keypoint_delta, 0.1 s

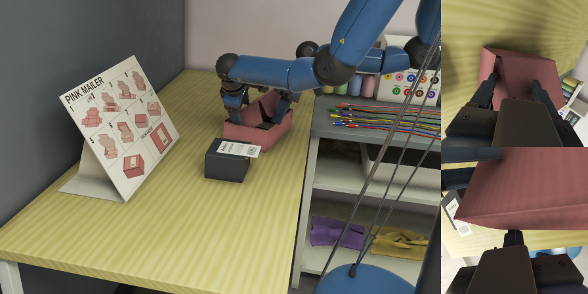R 195 519 1299, -38 89 -26, 42 42 81, 0. L 82 507 1334, 21 80 57, 31 -61 73, 69. Base. Camera 617, 1 43 90, 100 -3 0

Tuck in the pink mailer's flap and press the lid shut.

R489498505498498496501502503 L503513501503497502501502494 B500500500
